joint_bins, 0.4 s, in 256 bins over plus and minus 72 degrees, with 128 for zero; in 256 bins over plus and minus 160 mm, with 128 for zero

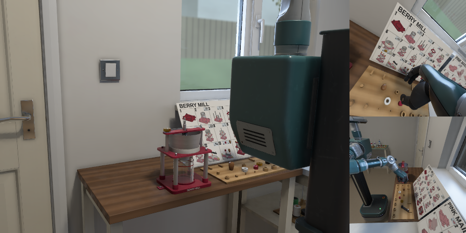R joints 102 77 -110 125 53 -66 70, 490 -284 163, -1 0 -100, 98 -21 -1, 35, tips 14 22 124, 24 72 125, 6 72 125, -10 40 66, -21 39 60. Torso joints 673. Base. Camera -410 549 445, 86 -49 -18, -49 -87 2

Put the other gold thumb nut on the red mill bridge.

119 141 125 112 130 154 100 94 128 128 128 128 128 128 128 128 128 128 128 128 128 128 128 128 128 128 128
